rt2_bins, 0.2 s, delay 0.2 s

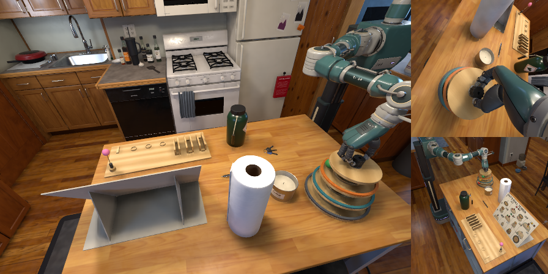R 548 -486 204, 8 32 -94, -23 -92 -33, 28, tips 12 23 124, 24 66 125, 6 67 125, -10 43 56, -22 42 51. Base. Camera 870 -1038 667, -76 12 -64, 19 98 -4

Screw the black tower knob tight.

0 127 128 128 128 128 112 222 130 128 127 128 128 128 128 128 128 128 128 128 128 128 128 128 128 128
